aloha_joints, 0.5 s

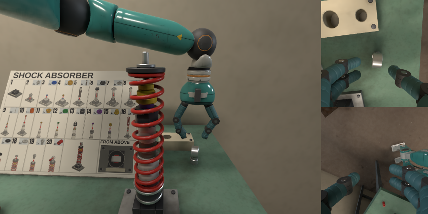R joints 108 99 -76 129 -65 92 69, 323 -300 307, -1 0 -100, -97 26 0, 46, tips 0 -32 145, 12 31 146, -12 31 147. L joints 81 64 -76 90 -91 79 -13, 511 278 97, 0 0 -100, 57 -82 0, 42, tips 0 30 146, 12 -29 147, -12 -29 147. Torso joints 473. Base. Head 46 17. Camera 173 67 291, 67 69 -29, 72 -70 0
[1.416, 1.123, -1.320, 1.565, -1.580, 1.371, -0.218, 0.34, 0.000, 0.030, 0.146, 0.012, -0.029, 0.147, -0.012, -0.029, 0.147, 1.891, 1.722, -1.332, 2.252, -1.131, 1.613, 1.210, 0.37, 0.000, -0.032, 0.145, 0.012, 0.031, 0.146, -0.012, 0.031, 0.147, 0.473, 0.000, 0.000, 0.000, 0.802, 0.293]

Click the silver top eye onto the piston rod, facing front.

[1.362, 1.080, -1.339, 1.527, -1.616, 1.314, -0.255, 0.27, 0.000, 0.026, 0.145, 0.012, -0.025, 0.146, -0.012, -0.026, 0.146, 1.891, 1.722, -1.332, 2.252, -1.131, 1.613, 1.211, 0.37, 0.000, -0.033, 0.145, 0.012, 0.031, 0.146, -0.012, 0.032, 0.147, 0.473, 0.000, 0.000, 0.000, 0.800, 0.294]
